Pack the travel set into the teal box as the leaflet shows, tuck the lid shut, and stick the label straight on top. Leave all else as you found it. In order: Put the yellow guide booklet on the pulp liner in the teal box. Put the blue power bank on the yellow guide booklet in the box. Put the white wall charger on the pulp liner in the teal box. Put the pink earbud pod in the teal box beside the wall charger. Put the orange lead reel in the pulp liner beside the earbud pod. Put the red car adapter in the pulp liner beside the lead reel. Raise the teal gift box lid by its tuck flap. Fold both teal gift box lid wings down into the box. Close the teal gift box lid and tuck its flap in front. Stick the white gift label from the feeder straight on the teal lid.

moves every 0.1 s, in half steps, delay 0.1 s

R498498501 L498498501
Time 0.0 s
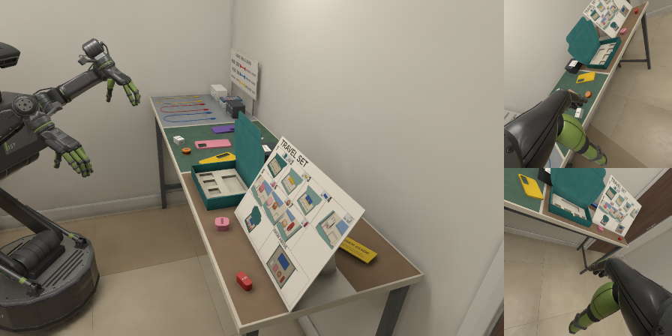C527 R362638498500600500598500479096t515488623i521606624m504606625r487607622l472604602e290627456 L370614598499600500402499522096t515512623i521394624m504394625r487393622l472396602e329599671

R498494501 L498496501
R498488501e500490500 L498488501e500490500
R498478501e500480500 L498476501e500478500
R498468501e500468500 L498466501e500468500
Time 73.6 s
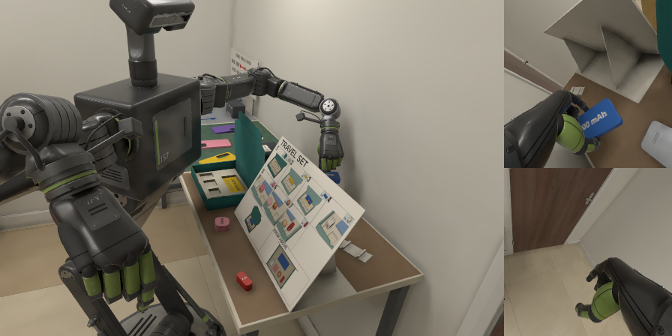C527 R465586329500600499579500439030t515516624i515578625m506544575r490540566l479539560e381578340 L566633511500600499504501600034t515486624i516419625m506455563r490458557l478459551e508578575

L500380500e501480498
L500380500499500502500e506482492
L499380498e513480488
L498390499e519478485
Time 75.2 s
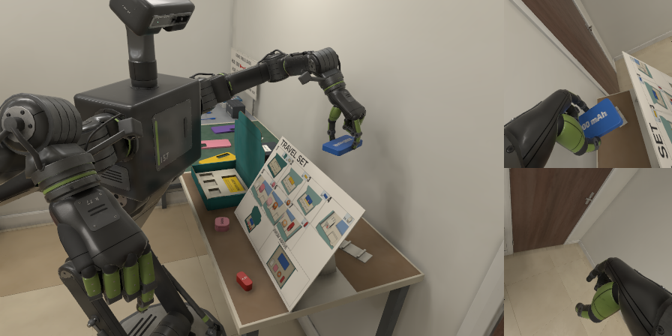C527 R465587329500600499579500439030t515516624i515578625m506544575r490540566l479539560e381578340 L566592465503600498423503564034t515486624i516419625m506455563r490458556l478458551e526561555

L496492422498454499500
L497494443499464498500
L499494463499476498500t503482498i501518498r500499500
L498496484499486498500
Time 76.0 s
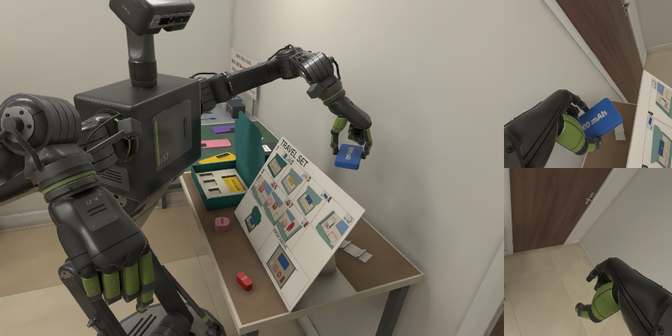C527 R465586329500600499579500439030t515516624i515578625m506544575r490540566l479539560e381578340 L566591451505600499408505538034t517487625i515419625m506455563r490457556l478458551e533554538

hold
hold
hold
hold
B498501502
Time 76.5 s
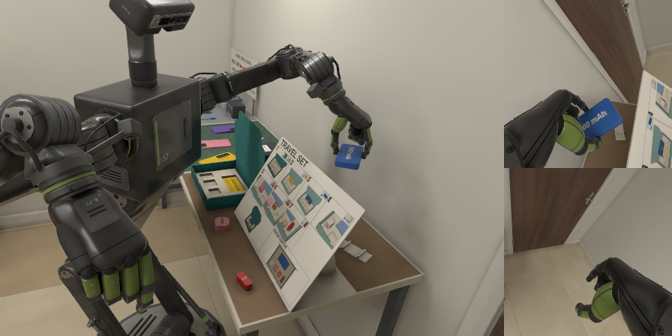C527 R465587329500600500579500439030t515516624i515578625m506544575r490540566l479539560e381578340 L566591451505600499408505538034t516486625i515419625m506455563r490457556l478458551e533554538

B493502510
B485503521
B477504533
Lt499482497 B469506544
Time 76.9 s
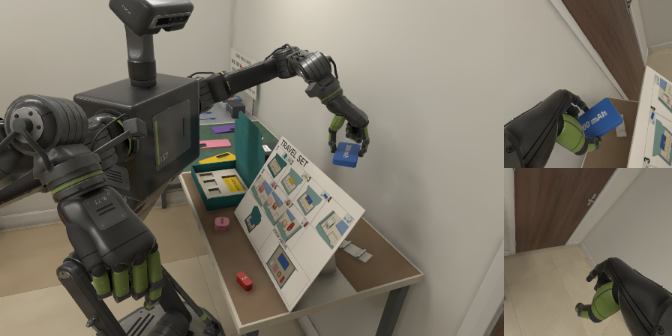C527 R468587332499600500582500443030t515516624i515578625m506544575r490540566l479539560e383579341 L563591459505600500406505534034t516486624i515419625m506455563r490457556l478458551e523554547

L493494506498500501500 B462507554
L495496505 B458507560
B453507567
B449508573
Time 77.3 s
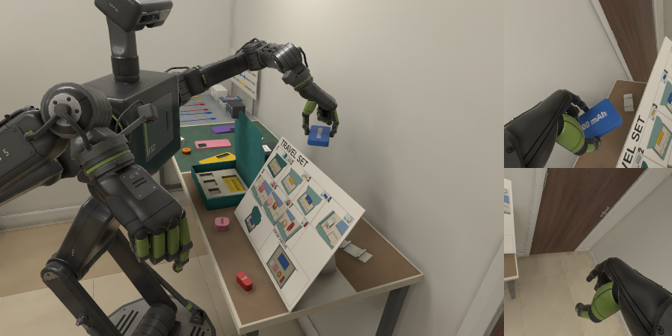C527 R474586350500600499590500457030t515516624i515578625m506544575r490540566l479539560e390579343 L546590491505600500402505518034t515486624i515419625m506455563r490457556l478458551e491554572

B447508576
B446508577
B446508577
B447508576
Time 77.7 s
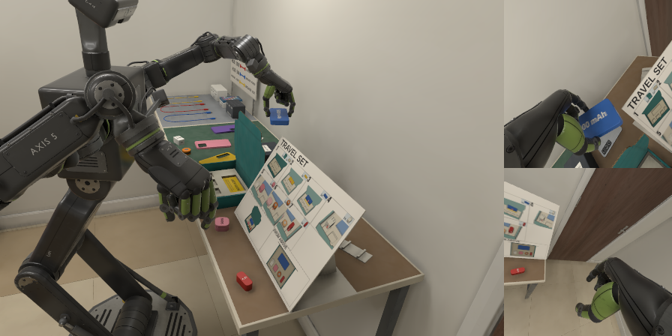C527 R478586371500600499597500476030t515516624i515578625m506544575r490540566l479539560e397578347 L521591523505600501400505498034t515486624i515419625m506455563r490457556l478458551e456554589

B450507572
B454507567
B459507559
B465506550
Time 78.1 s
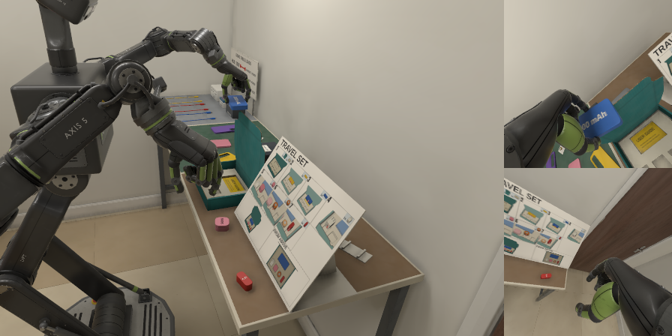C527 R477586397500600499600500501030t515516624i515578625m506544575r490540566l479539560e405578354 L482590555505600502404505473034t514486624i515419625m506455563r490457556l478458551e399555604

B471505541
B478504531
B486503520
B495501508
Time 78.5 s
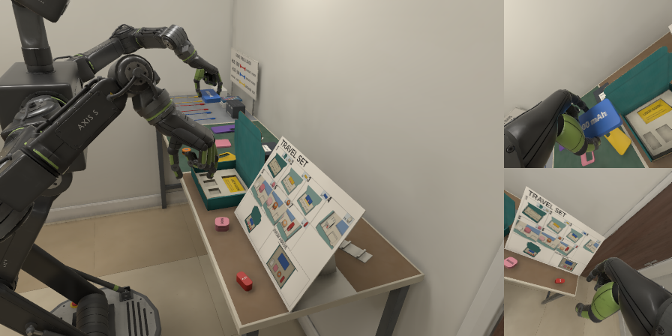C527 R475586408500600499599500512030t515516624i515578625m506544575r490540566l479539560e408578357 L461590566504600502407505462034t514486624i515419625m506455563r490457556l478458551e376555605

hold
hold
Lt502482497
hold
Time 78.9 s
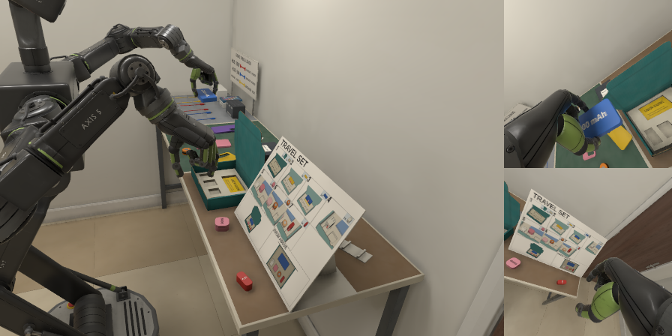C527 R476587409500600499599500513030t515516624i515578625m506544575r490540566l479539560e408578357 L461591566504600502408505462034t515486624i515419625m506455563r490457556l478458551e376554605

hold
hold
hold
hold
